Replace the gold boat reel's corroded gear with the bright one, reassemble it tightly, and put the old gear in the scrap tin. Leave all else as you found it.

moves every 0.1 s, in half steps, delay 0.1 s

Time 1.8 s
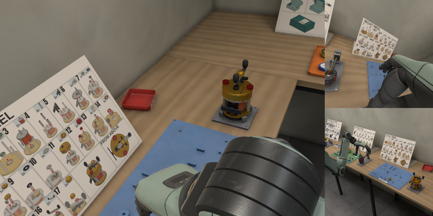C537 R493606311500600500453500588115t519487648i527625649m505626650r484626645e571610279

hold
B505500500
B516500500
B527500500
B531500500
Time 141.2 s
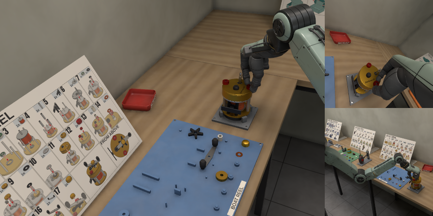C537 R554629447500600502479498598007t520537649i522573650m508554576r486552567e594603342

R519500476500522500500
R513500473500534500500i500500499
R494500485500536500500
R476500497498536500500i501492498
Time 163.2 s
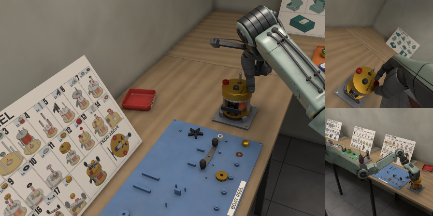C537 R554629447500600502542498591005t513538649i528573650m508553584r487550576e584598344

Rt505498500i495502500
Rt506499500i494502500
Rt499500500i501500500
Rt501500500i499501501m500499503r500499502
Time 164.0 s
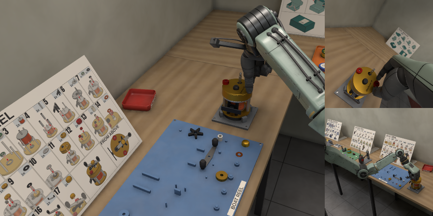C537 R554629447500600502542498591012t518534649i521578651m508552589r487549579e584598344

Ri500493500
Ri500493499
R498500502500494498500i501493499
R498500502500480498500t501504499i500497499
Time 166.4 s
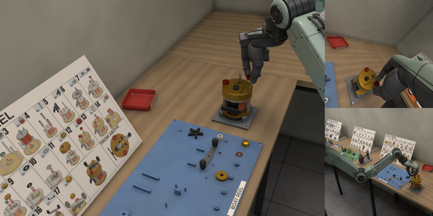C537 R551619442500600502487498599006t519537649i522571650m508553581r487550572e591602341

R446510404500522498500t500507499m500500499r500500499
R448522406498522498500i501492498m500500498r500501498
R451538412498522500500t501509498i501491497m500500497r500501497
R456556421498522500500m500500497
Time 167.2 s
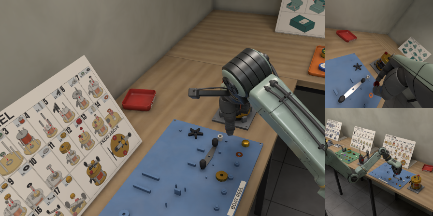C537 R532633407501600502517498599006t518537649i521570650m508553577r487551568e584613317

R488572477500506500500
R495556489500502502500
R498542496t501507498i501493497
R500528500500500500500t501506499i501494498m500499501
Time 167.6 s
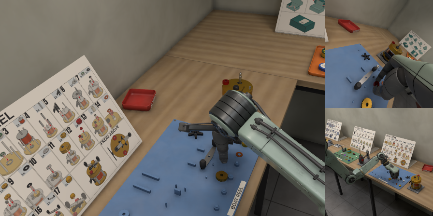C537 R528652400501600501524498597006t518537649i521570651m508554576r487552568e586615311

Rt501504499i501496499m500499502r500499502
R500502500m500499504r500499503
Rr500499503
Rt501505499i501494498m500500503r500499502
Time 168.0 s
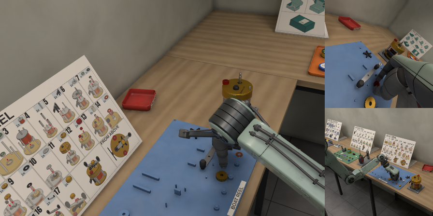C537 R528655400501600501524498597006t518537649i522571651m509553578r487551570e586616311

Rt500502499i500497499m499500500
Rt500501500i500501500m500500498r500500499
Rt500499500r500501498
Ri500501500
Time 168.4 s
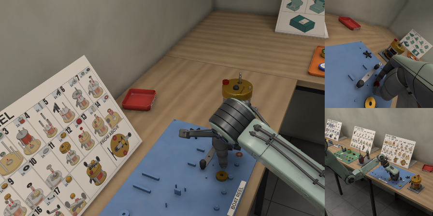C537 R528655400501600501524498597006t518536649i522571650m508553580r487550571e586616311

Rt500498500i500501500
Rt500498500i500502500
Rt500494500i499506500m500500501r500500501
Rt501493500i498509499m500501504r500498505
Rt501493500i498509499m500500505r500499506
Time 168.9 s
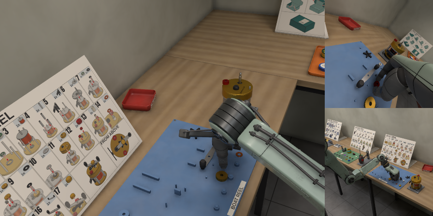C537 R528655400501600502524498597010t518535648i522574650m509553579r487551570e586616311

Rt502495500i499505500m499500505r500499506
R500488500i500500501r500499505
R500464504500502500500i500498501m500500503
R502438516500504500500t500502501i500497500
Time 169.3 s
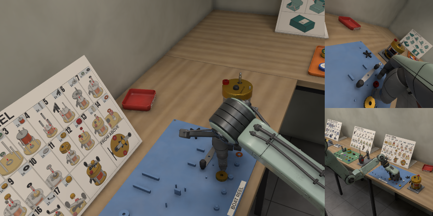C537 R528654400501600501524499597020t520528648i520582650m508553584r487549577e586616311

R507420533500508500500t500504500m500500503r500500501
R507412547500512500500t499505500
R508412553500512500500m500500502
R510420561500514500500t500502500m500500502
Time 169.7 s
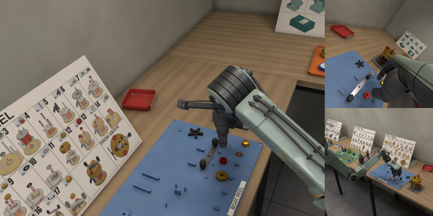C537 R529638406500600502530498595016t520531649i520580650m508553587r487548579e581611318

R512430574500516498500
R515444584500516498500
R517460590500518500500
R518474596500518500500
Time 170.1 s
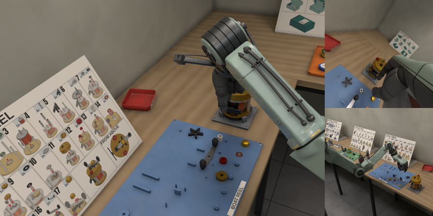C537 R532622422501600501541498591014t519533649i520580650m508553589r487548579e574601332

R518486596502516500500
R516496592502516500500
R513502582502516500500
R512504574504514500500
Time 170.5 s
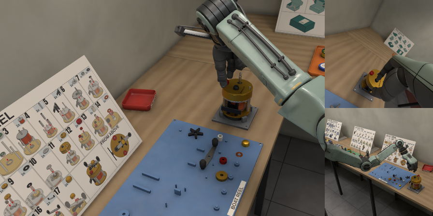C537 R536619443502600500553499585014t520533649i520580650m508553589r487548579e570587348

R509520551504508500500
R505540527502504500500
R501548510
R498540502
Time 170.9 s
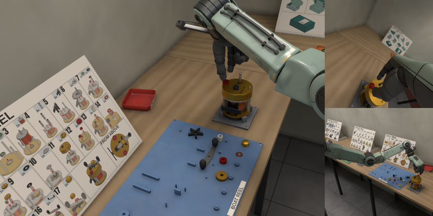C537 R538623455502600500559499581014t520533649i520580650m508553589r487548579e569576356

R498524498
R500510498
hold
hold
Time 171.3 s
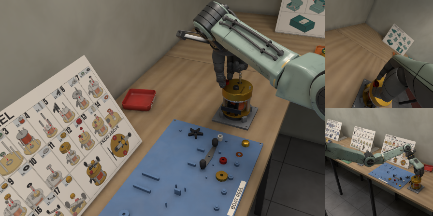C537 R538629455502600501559498581014t520533649i520580650m508553589r487548579e569577356

Ri500498500
Rt500504500i501495500
Rt500505500i501494500
Ri501494500
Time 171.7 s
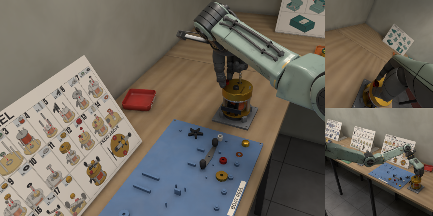C537 R538629455502600501559498581011t520535649i521577650m508553589r487548579e569577355

Rt500504500i501494500
Rt500499500i501494500
Rt500502499i500497499
Rt501509498i501492497m500499498r500500498
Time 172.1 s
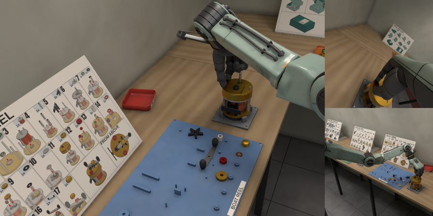C537 R538629456502600501559498581007t520536649i522572651m508553589r487548579e569577355

Rt501516496i502487495m500500496r500500496
Rt501517495i502485494
Rt502517495i503484495m500500496r500500496
R500502500500492500500m500500496r500500497
R500504500500480502500m500500496r500500497
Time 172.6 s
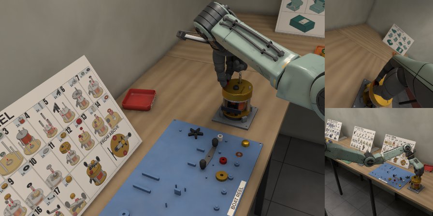C537 R538629455502600501559498581004t519539648i521571650m508553585r487548575e569577355

R498506500500472502500i502483494m500500496r500501497
R498506500500466500500
R498506502500464500500m500500496r500501497
R500506500500464500500
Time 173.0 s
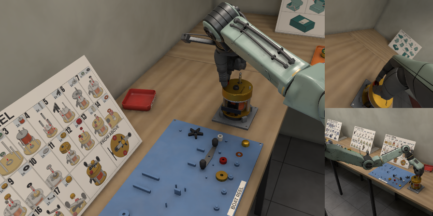C537 R538629455501600502542498591004t520539648i522571650m508553580r487549571e573584353

R500506500500462500500m500501497r500501497
R500506500500462502500
R500506500500464502500
R498506500500464500500m500500499r500501499
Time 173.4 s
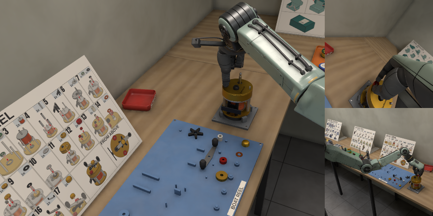C537 R538629456500600502515498599004t520539648i521571650m508554576r487550568e579589350

R498506500500462500500
R498506500500462500500
R500506500500476500500
R500506500500492502500
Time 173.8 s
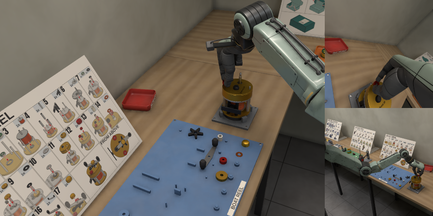C537 R538629456500600502490498600004t520539648i521571650m508554576r487551567e583592350

hold
hold
R498504500500496500500t500510498i502490497
R498502500t500502500i500498500
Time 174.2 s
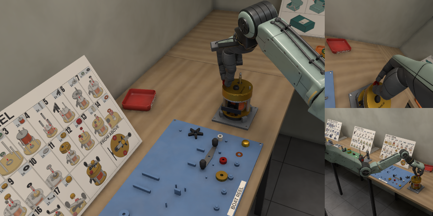C537 R538629456499600502483498599004t520539648i521571650m508554576r487551567e584592350

R498502500500496500500t500499500i500501500
R498502500500494500500
R500502500t500499499i500501499
R498500502
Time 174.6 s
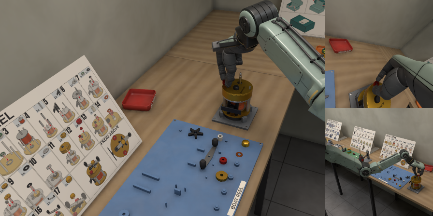C537 R537629456500600502480498598007t520537649i521573651m508554576r487551567e584592350

R488500515500512500500t501497500i500503500
R481500526500528500500t501497500
R494500517502534500500
R513500505502536500500t503506499i499500500
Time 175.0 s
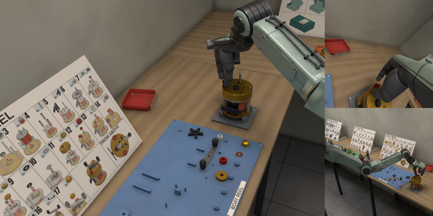C537 R536629458500600501489499599017t518529649i521575650m508554576r487551567e581588353

R522500498502538500500t502508499
R524500499502538498500t501509499
R524500501500536498500t499510499
R522500498500536498500t498510498
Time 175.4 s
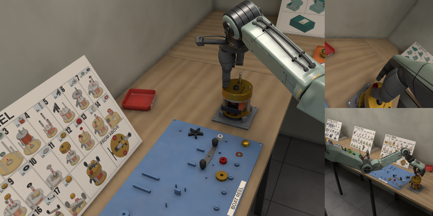C537 R539629458500600502517498599016t523529649i521576650m508554576r487551567e579588352

R501500474500532498500t498511498
R479500452500528500500t498511498
R471500467500516500500t499504499i500501500m500500502r500499501
R476498497t499498501m500498503r500499504
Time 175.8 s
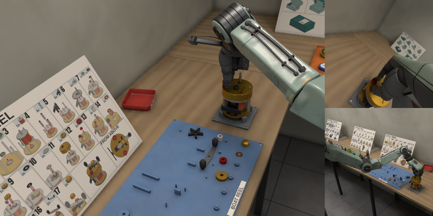C537 R539629452500600502540498591007t521539648i520577651m508554576r487551567e575588349

R477500510t500496501m500498503r500499504
R475500507i501492498m500500502
R474500501i501490498m500501502
R480500502t500499500i502489497
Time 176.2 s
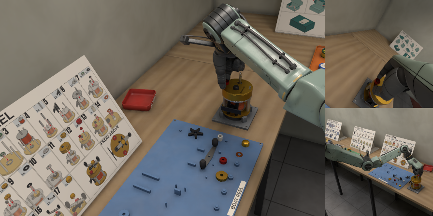C537 R536629453500600502543498590012t520537648i520584651m508552579r487550571e572585351

R503500524i502488497
R527498547500500500500i502490498
R533498532i500498500m500500502r500499501
R526498503i499503501m500499504r500499504
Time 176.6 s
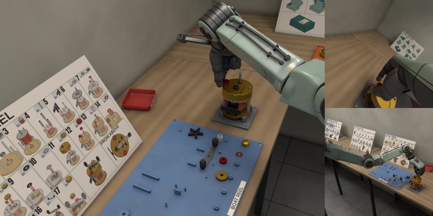C537 R535629458501600501542498591007t520536648i522572649m508553580r487550571e572579355

R521500488i499505501r500499504
R523502490t494506499m500500503
R526502497t493507499
R524502499t494509498
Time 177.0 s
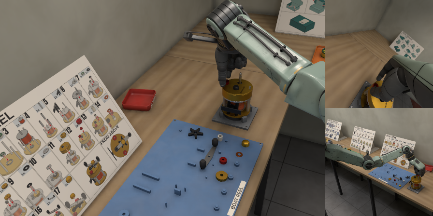C537 R539629457500600502542498591015t524530650i521576650m508552584r487549575e574583354

R501500476t497510498
R471500451t500508498
R465500466t501500500m500500502r500500502
R474500497t502497501m499500503r500500503
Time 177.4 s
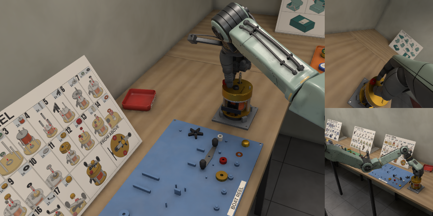C537 R540629452500600502542498591006t517539648i521577650m508552585r487549575e575588350

R479500512t502496501i501494499
R475502509i501491499
R472500501i501490499
R478500502i501489498
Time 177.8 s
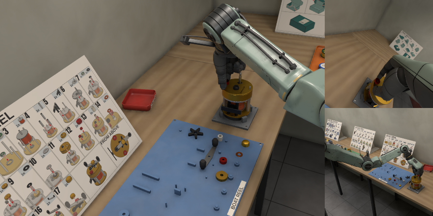C537 R536629453501600502543498590012t519536648i520583651m508552587r487549578e572585351

R503500524i502487498
R529498547
R535498532i500498500
R526500503i499504500m500500501r500500501
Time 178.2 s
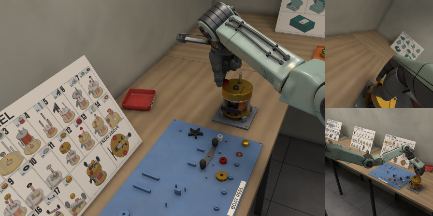C537 R535629458501600501542498591007t520536648i522572649m508552588r487549578e571579355

R521502488t497505499i499505501
R523502490t494506499
R526502497t493507499
R524502499t494509498i500501500
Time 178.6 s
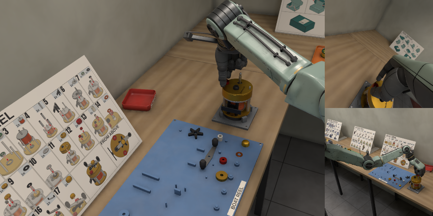C537 R538629457500600502542498591014t524531650i521575650m508553588r487549579e574583354

R499500476t497510498
R471500449t500507498
R474500459t502499500
R490500485t503497501m500500501
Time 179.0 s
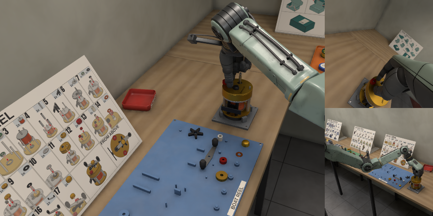C537 R541629454500600502542499591006t517539648i521576650m508553589r487549579e575588349

Rt502496501
R496502500i501493499
R494500497i501493498
R488500503i501492498
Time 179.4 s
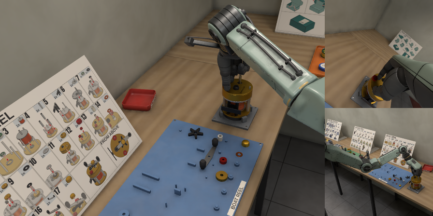C537 R539629451500600502543498590011t519536648i520581651m508552589r487549579e575589349

R481500512i501491498
R476498514i501490498
R473500509i502489498
R472500501i502488497
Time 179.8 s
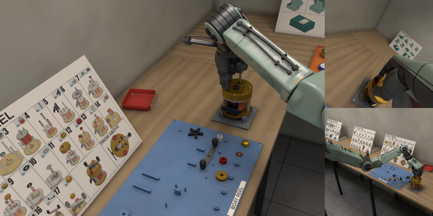C537 R537629453501600501543498590012t519536648i520582651m508553590r487549579e573585351

R478500500i502487497
R502500522i501486497
R527498545i501489498
R533498532i500498500
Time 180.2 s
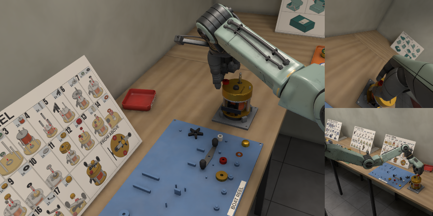C537 R533629455501600502542498591007t519536649i522571649m508553589r487549579e571581353

R526500503i499506502
R523502490i499508502
R523502490t496507498i499507501
R526500497t495509498
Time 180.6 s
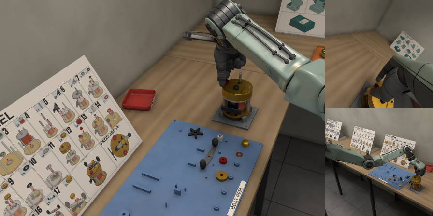C537 R538629458500600501542499591014t523530650i521573650m508553590r487549579e574582354

R522502498t495510498
R497500476t498511498
R469500450t500508499
R467500466t502500500
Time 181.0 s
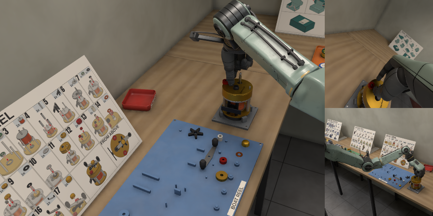C537 R542629455500600502542499591007t517538648i521576650m508553590r487549579e576586352

R476500497t502496501
R479500512i501494499
R475502509i501492499
R472502501i501491499
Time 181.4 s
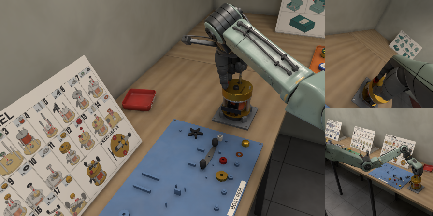C537 R537628453501600502543498590011t519537648i520583651m508553590r487549579e573586351

R478500500t500499500i501489498
R503500524i502488498
R529500549i501489498
R533498532i500498499
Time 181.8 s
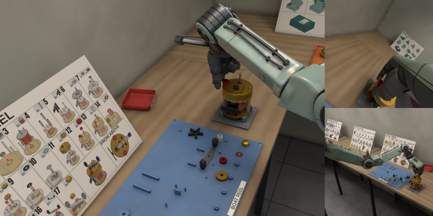C537 R533629455501600502542498591009t519536649i521575650m508553589r487549579e571581353

R524498501i499504500
R521500488i499505501
R525502491t495506499
R528502499t495507499
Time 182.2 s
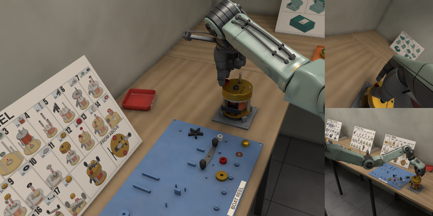C537 R538628458500600502542499591014t523531650i521575649m508553590r487549579e573582354

R522502498t495509498i500501500
R497500476t497510498
R471500453t500507498
R467500468t502500500
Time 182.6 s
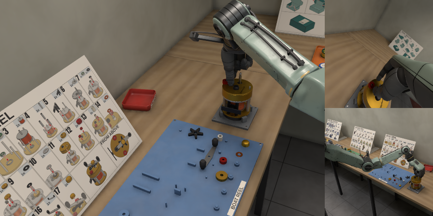C537 R542629455500600502542499591007t517538648i521576650m508553590r487549579e576586352

R476500497t502497501r500500501
R479500512t502496501i501494499
R475502509i501492499
R472500501i501490498
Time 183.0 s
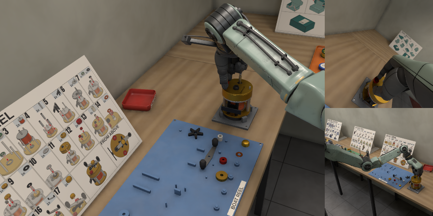C537 R537628453501600502543498590012t519537648i520583651m508553590r487549580e573585351

R478500500i501489498
R503500524i502488498
R531500548i502490498
R535498532i500499500
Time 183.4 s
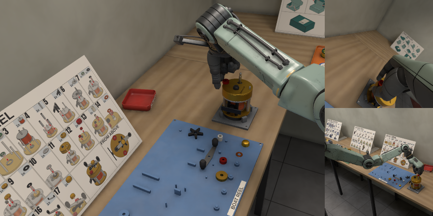C537 R533629455501600502542498591008t520536648i521574650m508553589r487549580e571581353

R526500503i499504501
R521500490t497505499i499505501
R525502491t495506499
R526500497t494508498
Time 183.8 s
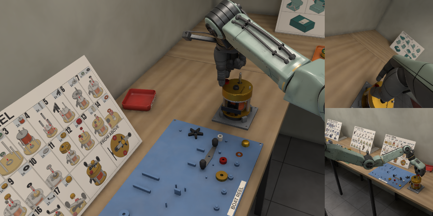C537 R538628458500600501542499591014t524530650i521575650m508553590r487549580e573582354

R522502502t495509498
R496502498t497510498
R469502487t500508499
R469502487t503505499
